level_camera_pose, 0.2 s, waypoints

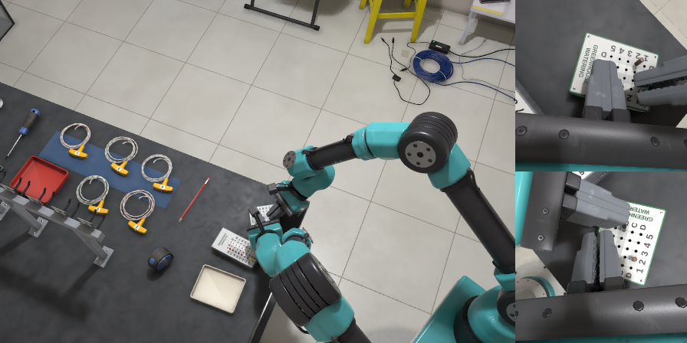R -3 1441 608, -65 65 -40, -52 0 85, 4. L -45 1456 596, -22 57 79, 96 0 27, 0. Camera 1503, -3 89 46, 100 4 0
R499860402435565460448500585004 L489864399478557579596500527000

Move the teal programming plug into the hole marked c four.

R499857402435565460448500585000 L489866399479558579596500527001
